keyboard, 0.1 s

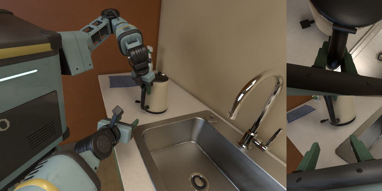R -48 348 415, 31 30 90, 94 0 -33, 64. L 30 321 616, 22 94 25, 76 -1 -65, 24. Camera 469, 2 49 87, 100 -4 0

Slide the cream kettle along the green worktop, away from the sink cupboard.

L> d5 w12 e3 x23
